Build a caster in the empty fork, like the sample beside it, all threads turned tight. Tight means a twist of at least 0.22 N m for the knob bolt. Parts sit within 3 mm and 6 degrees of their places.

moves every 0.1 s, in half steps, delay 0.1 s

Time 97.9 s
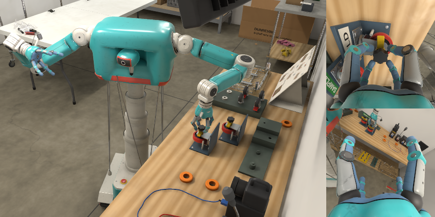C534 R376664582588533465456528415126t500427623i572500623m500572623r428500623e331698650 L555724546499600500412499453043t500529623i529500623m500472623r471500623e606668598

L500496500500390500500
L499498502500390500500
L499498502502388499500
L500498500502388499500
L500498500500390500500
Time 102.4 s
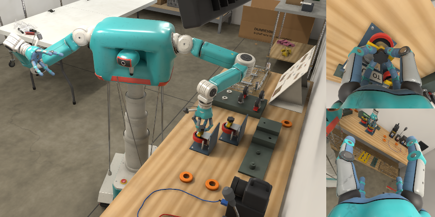C534 R377664582588533465456528415126t500427623i572500623m500572623r428500623e331698650 L555724545500600500424500565027t500521622i521500622m500480622r479500622e606665597

L499496502498612501500
L499496502500612500500
L499496502500612500500
L499496502500612500500
L499496502498604501500i482501491r519501490
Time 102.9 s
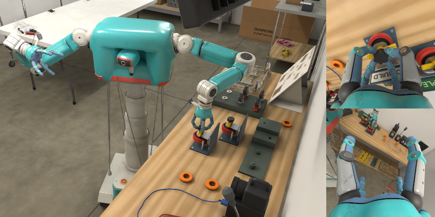C534 R377664582588533465456528415126t500427623i572500623m500572623r428500623e331698650 L555724545499600500526500596027t500521622i521500622m500480622r479500622e606663597

L501496502498566501500
L501496502500524500500
hold
hold
Lt500491496i486501494m500514494r515501493
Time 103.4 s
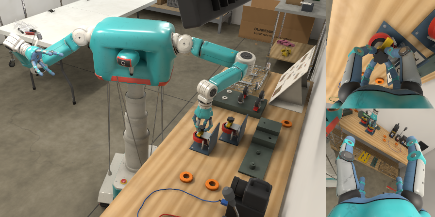C534 R376664582588533465456528415126t500427623i572500623m500572623r428500623e331698650 L555724546499600500561501579027t500521622i521500622m500480622r479500622e606663597

L501496502500496500500t500497499i495500498m500505498r505500498
L501496502500482500500t500501500i501500500m500499500r499500500
L501496502500466500500t500502500i502500500m500498500r498500500
L499498502500442500500t500503500i503500500m500497500r497500500
L499498502500418500500t500503500i503500500m500497500
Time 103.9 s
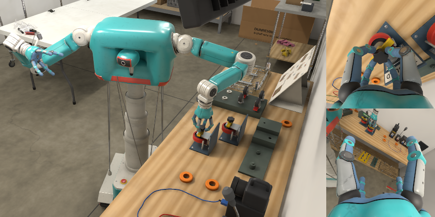C534 R376664582588533465456528415126t500427623i572500623m500572623r428500623e331698650 L555724546499600500550501586031t500522622i523500622m500478622r477500622e606663597

L500498500502406501500r498500500
L500498500502404501500t500502500i502500500m500497500r498500500
L499498502501404498500t500502500i502500500m500497500r497500500
L501498502501404498500t500503501i502500501m500497501
L500496500500404500500i502500501r498500501
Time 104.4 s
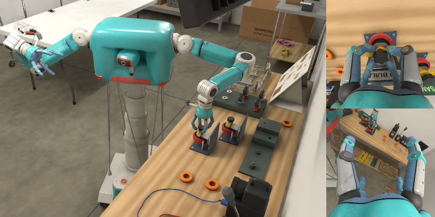C534 R377664582588533465456528415126t500427623i572500623m500572623r428500623e331698650 L555724546500600500462500593039t500526622i527500622m500474622r473500622e606664597

L500496500500404500500
L500498500502404501500i501500500m500499500
L499498502502412501500
L499498502500444500500
hold
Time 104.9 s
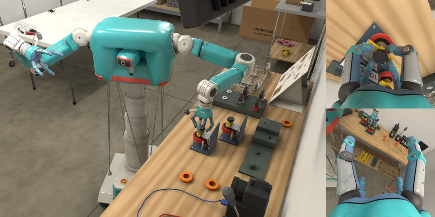C534 R376664582588533465456528415126t500427623i572500623m500572623r428500623e331698650 L555724546499600500408499540043t500528623i528500623m500472623r471500623e606665598

L500498500500496500500
hold
Lt500496500i496500500m500504500r505500500
L501498502500502500500t500489500i488500500m500512500r512500500
L501496502500504500500t500496499i494500498m500506498r506500498
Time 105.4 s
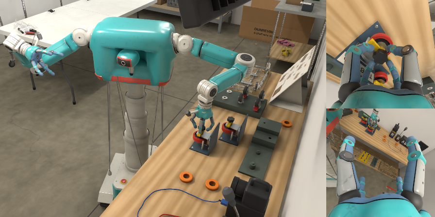C534 R376664582588533465456528415126t500427623i572500623m500572623r428500623e331698650 L555724546499600500405499530042t500527623i528500623m500472623r472500623e606666598

L499496502500508500500t500499500i498500500m500502500r503500500
L500498500500514500500t500497499i497500499m500504499r503500499
L500498500500530500500t500490497i488500496m500513496r512500496
L499498502498542499500t500484493i480500490m500522490r520500490
L499498502498538499500t500482491i477500488m500525487r523500487
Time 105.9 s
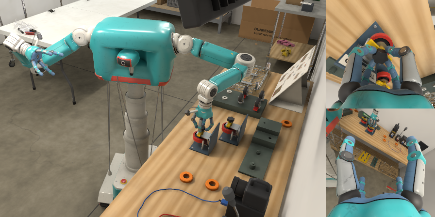C534 R376664582588533465456528415126t500427623i572500623m500572623r428500623e331698650 L555724546499600500409499542033t500523623i521500623m500477623r479500623e606665597

L499496502500530500500t500483492r523500488
L500496500500538500500i478500489
L500496500500550500500t500484493
L500496500499550502500m500523488
L500496500499542502500
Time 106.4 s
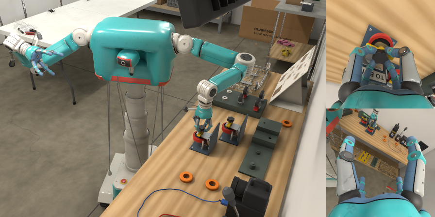C534 R377664582588533465456528415126t500427623i572500623m500572623r428500623e331698650 L555724546500600500434500575029t500521623i520500622m500478623r480500623e606665597

L499496502498524499500
L499496502498510499500
L500496500500504500500
hold
hold
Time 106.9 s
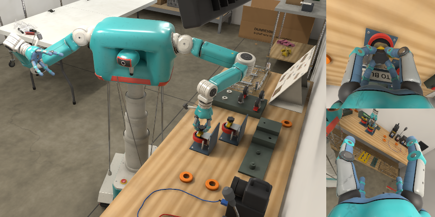C534 R377664582588533465456528415126t500427623i572500623m500572623r428500623e331698650 L555724546499600500445500584029t500521623i520500622m500478623r480500623e606664597

Lt500488495i483500492m500518492r517500492
L499494502t500496499i494500498m500506498r506500498
Lt500501500i501500500m500499500r499500500
Lt500502500i502500500m500498500r498500500
Lt500503500i503500500m500497500r497500500
L502494501t500504500i504500500m500496500r497500500
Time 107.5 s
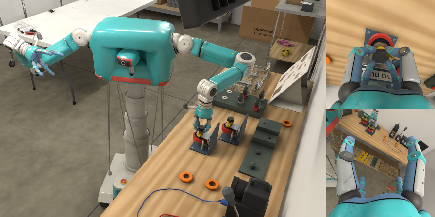C534 R376664582588533465456528415126t500427623i572500623m500572623r428500623e331698650 L555724546499600500446500584034t500523623i523500623m500476623r477500623e606664597

L502484501t500511500i512500500m500489500r488500500
L499472502t500517500i518500500m500483500r482500500
L499456504m500486500
L500444508
L498432514
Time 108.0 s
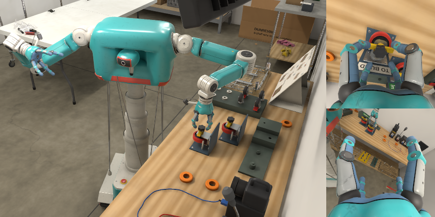C534 R376664582588533465456528415126t500427623i572500623m500572623r428500623e331698650 L555715546499600499446500584068t500541624i540500623m500460623r460500623e607660598

L496426520
L497432518
L497444516
L499464510
L500480506
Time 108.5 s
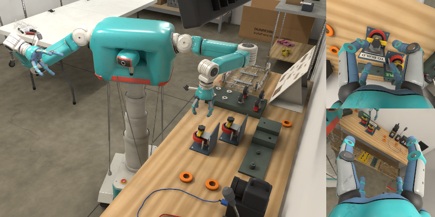C534 R376664582588533465456528415126t500427623i572500623m500572623r428500623e331698650 L554700550499600499446500584070t500541624i542500623m500458623r459500623e607652600

hold
L500496500
hold
hold
hold
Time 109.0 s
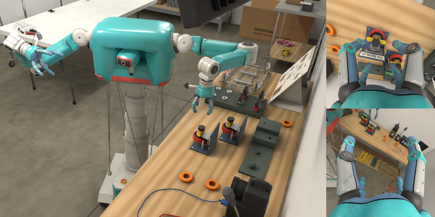C534 R376664582588533465456528415126t500427623i572500623m500572623r428500623e331698650 L554699550499600500446500584070t500541624i542500623m500458623r459500623e607651600

hold
hold
hold
hold
hold
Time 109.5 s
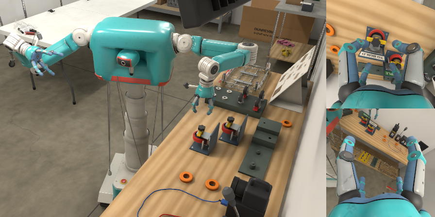C534 R376664582588533465456528415126t500427623i572500623m500572623r428500623e331698650 L554699550499600500446500584070t500541624i542500623m500458623r459500623e607651600

done
